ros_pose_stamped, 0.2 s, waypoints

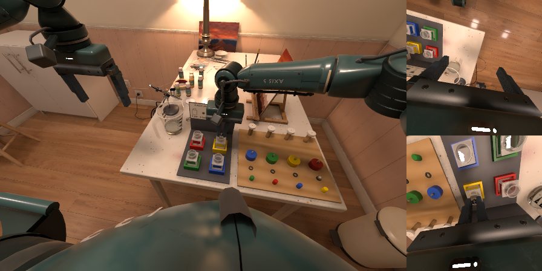R 482 6 98, 0 0 -100, 1 100 0, 11. L 390 314 271, 0 0 -100, 0 100 0, 110. Base. Camera 107 12 492, 66 11 -74, 16 -99 0
right_pose: {position: {x: 0.4821, y: 0.0058, z: 0.0983}, orientation: {x: -0.005, y: -1.000, z: -0.002, w: 0.000}}
right_gripper: {position: 0.0112}
left_pose: {position: {x: 0.3897, y: 0.3138, z: 0.2705}, orientation: {x: 0.000, y: -1.000, z: 0.000, w: 0.000}}
left_gripper: {position: 0.1100}
base: {forward: 0.0000, left: 0.0000, turn_left: 0.000}

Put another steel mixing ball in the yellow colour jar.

right_pose: {position: {x: 0.4833, y: 0.0050, z: 0.0942}, orientation: {x: -0.005, y: -1.000, z: -0.002, w: 0.000}}
right_gripper: {position: 0.0084}
left_pose: {position: {x: 0.3897, y: 0.3140, z: 0.2704}, orientation: {x: 0.000, y: -1.000, z: 0.000, w: 0.000}}
base: {forward: 0.0000, left: -0.0001, turn_left: 0.000}
